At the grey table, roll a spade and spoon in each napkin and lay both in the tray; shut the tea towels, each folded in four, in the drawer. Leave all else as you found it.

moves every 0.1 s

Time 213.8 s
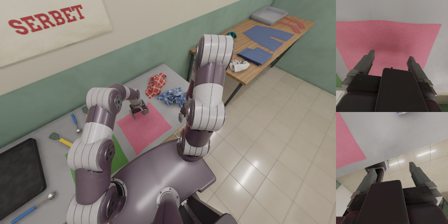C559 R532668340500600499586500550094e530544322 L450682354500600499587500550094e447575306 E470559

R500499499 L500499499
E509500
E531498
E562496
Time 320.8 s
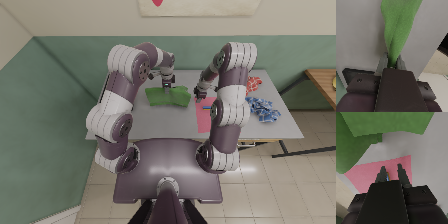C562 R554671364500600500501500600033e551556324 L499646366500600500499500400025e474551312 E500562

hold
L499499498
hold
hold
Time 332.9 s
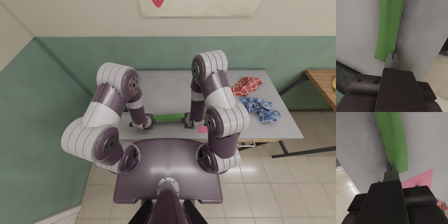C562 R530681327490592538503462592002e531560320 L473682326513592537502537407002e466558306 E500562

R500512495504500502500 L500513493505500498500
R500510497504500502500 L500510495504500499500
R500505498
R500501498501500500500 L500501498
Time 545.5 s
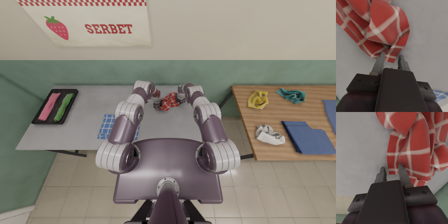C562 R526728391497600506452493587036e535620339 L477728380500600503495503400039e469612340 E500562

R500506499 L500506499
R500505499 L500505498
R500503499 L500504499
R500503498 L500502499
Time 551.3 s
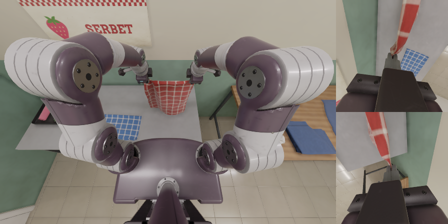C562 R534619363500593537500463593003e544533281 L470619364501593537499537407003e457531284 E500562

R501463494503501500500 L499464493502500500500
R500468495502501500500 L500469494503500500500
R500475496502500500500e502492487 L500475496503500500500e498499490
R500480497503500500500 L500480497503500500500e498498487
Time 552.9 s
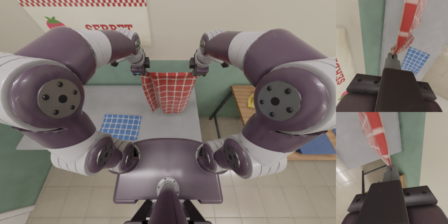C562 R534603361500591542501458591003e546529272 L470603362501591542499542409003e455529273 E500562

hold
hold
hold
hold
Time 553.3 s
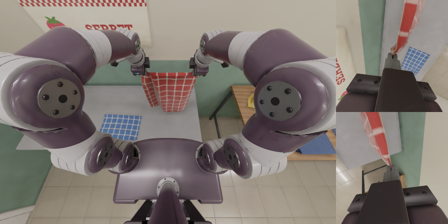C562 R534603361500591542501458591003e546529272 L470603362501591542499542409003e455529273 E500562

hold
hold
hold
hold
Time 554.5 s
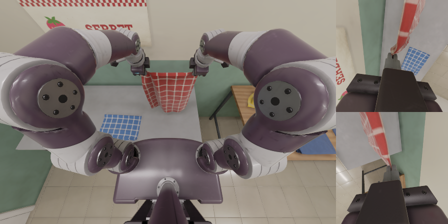C562 R534603361500591542501458591003e546529271 L470603362501591542499542409003e455529273 E500562

hold
hold
hold
hold
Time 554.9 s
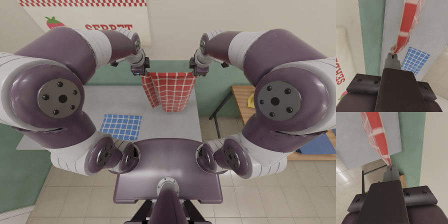C562 R534603361500591542501458591003e546529271 L470603362501591542499542409003e455529273 E500562

hold
hold
hold
hold
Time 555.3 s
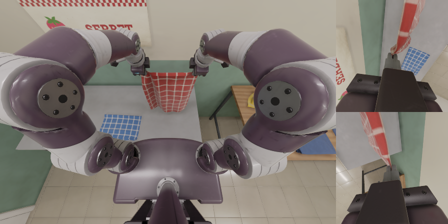C562 R534603361500591542501458591003e546529271 L470603362501591542499542409003e455529273 E500562

B496500500
B487500500
L500499497 B477500500
B468501500
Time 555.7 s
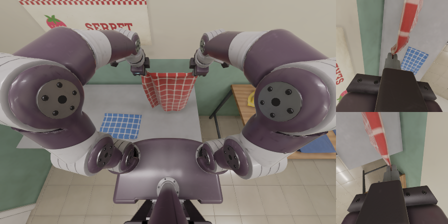C563 R534604360500591542501458591003e546529268 L470604361501591542499542409003e455529270 E500562

B459501500
B452501500
B445500500
B440500499
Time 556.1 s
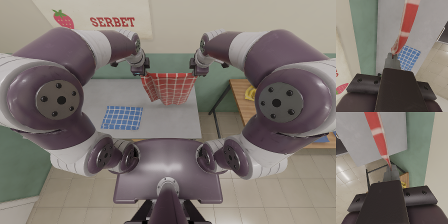C562 R534603360500591542501458591003e546529270 L470603361501591542499542409003e455529272 E500562

B436501499
B435501500
R499499499 B432501500
B433501500
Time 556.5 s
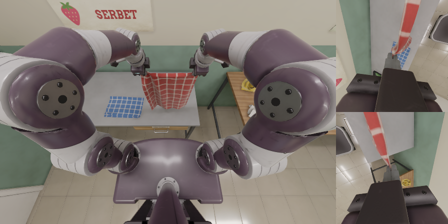C562 R534603360500591542501458591003e545529271 L470603362501591542499542409003e455529273 E500562

B434501500
B437501499
B443501499
B448500500
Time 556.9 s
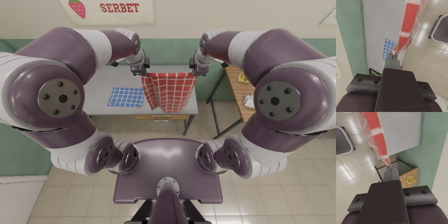C562 R534603361500590543501457590003e545529273 L470603362501590543499543410003e455529275 E500562

B454500500
B463500500
B472501500
B481501500
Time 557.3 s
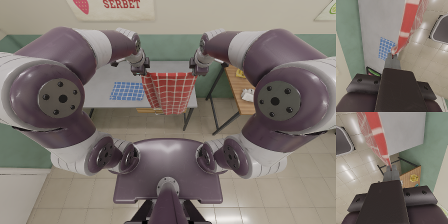C562 R534603361500590543501457590003e545529273 L470603362501590543499543410003e454529275 E500562

B490500500
hold
hold
hold
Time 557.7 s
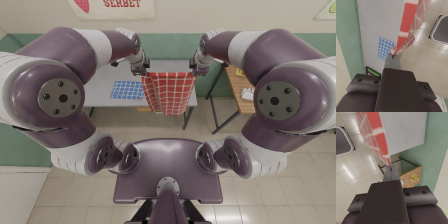C562 R534603361500591542501458591003e546529272 L470603362501591542499542409003e455529273 E500562

hold
hold
hold
hold
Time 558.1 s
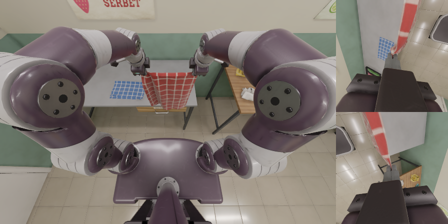C562 R534603361500591542501458591003e546529272 L470603362501591542499542409003e455529273 E500562

hold
hold
hold
hold
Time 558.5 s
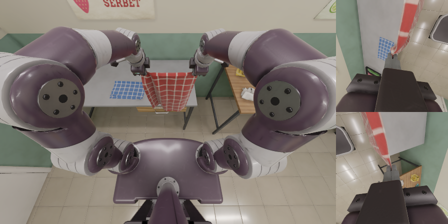C562 R534603361500591542501458591003e545529271 L470603362501591542499542409003e455529273 E500562

hold
hold
hold
hold
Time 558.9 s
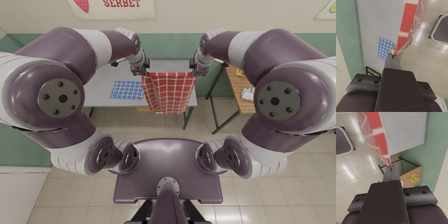C562 R534603361500591542501458591003e546529272 L470603362501591542499542409003e455529273 E500562

hold
hold
hold
hold
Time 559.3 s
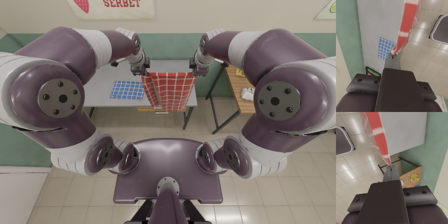C562 R534603361500591542501458591003e546529272 L470603362501591542499542409003e455529273 E500562

hold
hold
hold
hold
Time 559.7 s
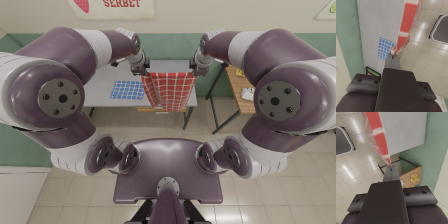C562 R534603361500591542501458591003e546529272 L470603362501591542499542409003e455529273 E500562

hold
hold
hold
hold
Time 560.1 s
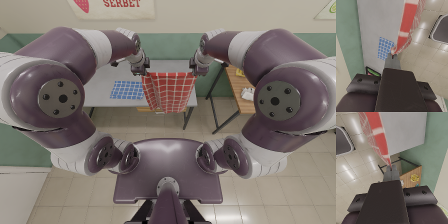C562 R534603361500591542501458591003e546529272 L470603362501591542499542409003e455529273 E500562

hold
hold
hold
hold
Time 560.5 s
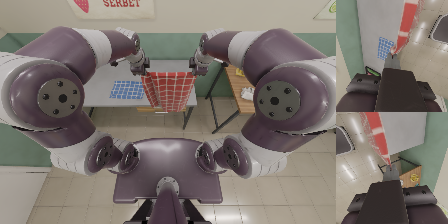C562 R534603361500591542501458591003e546529272 L470603362501591542499542409003e455529273 E500562

hold
hold
hold
hold
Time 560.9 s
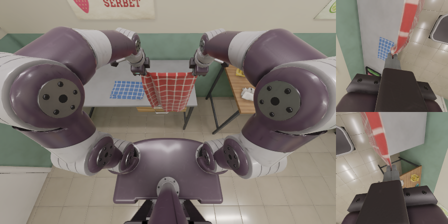C562 R534603361500591542501458591003e546529272 L470603362501591542499542409003e455529273 E500562

hold
hold
hold
hold
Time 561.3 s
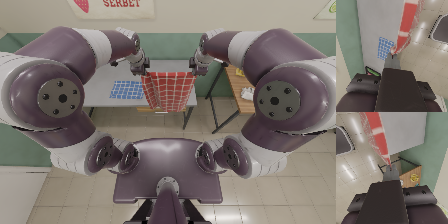C562 R534603361500591542501458591003e546529272 L470603362501591542499542409003e455529273 E500562

hold
hold
hold
hold
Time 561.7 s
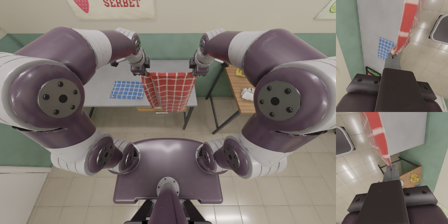C562 R534603361500591542501458591003e546529272 L470603362501591542499542409003e455529273 E500562

hold
hold
hold
hold
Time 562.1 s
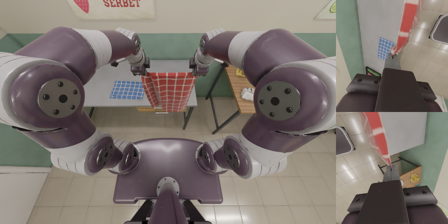C562 R534603361500591542501458591003e546529272 L470603362501591542499542409003e455529273 E500562

hold
hold
hold
hold
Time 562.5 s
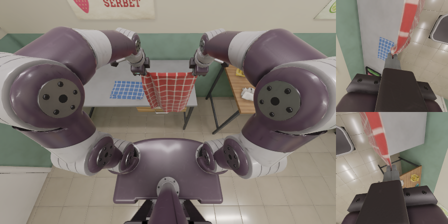C562 R534603361500591542501458591003e546529272 L470603362501591542499542409003e455529273 E500562

hold
hold
hold
hold
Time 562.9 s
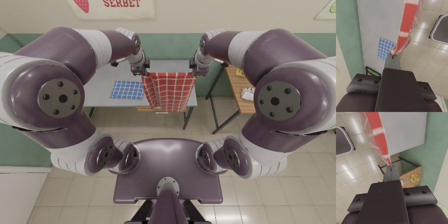C562 R534603361500591542501458591003e546529272 L470603362501591542499542409003e455529273 E500562

hold
hold
hold
hold
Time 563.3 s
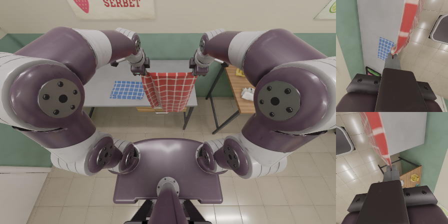C562 R534603361500591542501458591003e546529272 L470603362501591542499542409003e455529273 E500562

hold
hold
R500507498499500500500 L500507498499500500500
R500517498497500501500 L500517498497500499500
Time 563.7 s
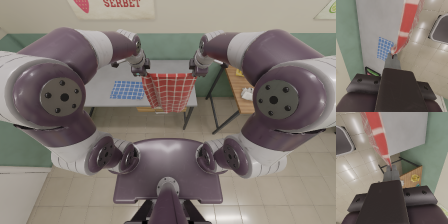C562 R534606361500591541501459591003e545529272 L470606362501591541499541409003e455529274 E500562

R500525499496500501500 L499525498496500498500
R500531499496500501500 L499530498496500499500
R500536498497500501500 L499536498497501499500
R500539497497499501500 L500539497497501499500
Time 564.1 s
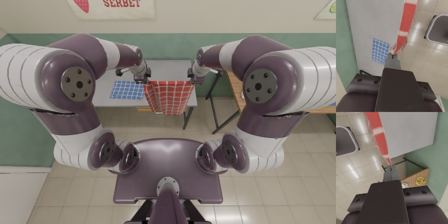C562 R534620360499593536502465593003e544531279 L469620361503593535499535406003e456531280 E500562

R500541497497499501500 L499541496497500499500
R500542498497500501500 L499542497497500499500
R500541498496500501500 L500541498497500498500
R500540498496500501500 L500540498497500499500
